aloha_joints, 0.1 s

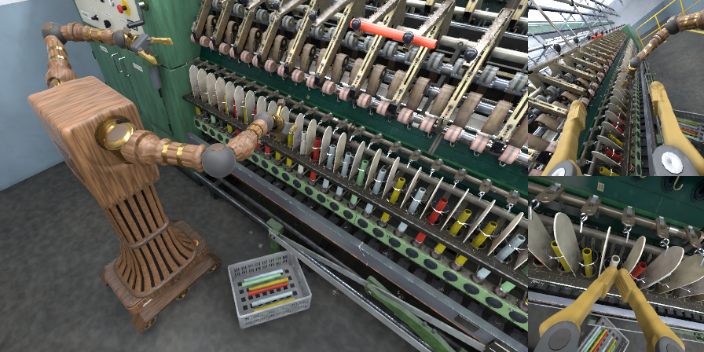R joints 110 73 62 98 53 31 50, 614 -447 988, 84 0 -54, 0 -100 0, 0. L joints 146 60 51 129 31 -17 64, 393 69 1237, 27 -96 -7, -91 -23 -34, 100. Torso joints 362. Camera -194 -1046 1683, 52 49 -70, 68 -73 -2
[2.551, 1.055, 0.898, 2.243, 0.535, -0.288, 1.124, 1.00, 1.913, 1.266, 1.082, 1.713, 0.927, 0.542, 0.875, 0.00, 0.362]

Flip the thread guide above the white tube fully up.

[2.550, 1.054, 0.899, 2.242, 0.535, -0.288, 1.123, 1.00, 1.748, 1.191, 1.172, 1.577, 0.651, 0.397, 1.110, 0.00, 0.362]
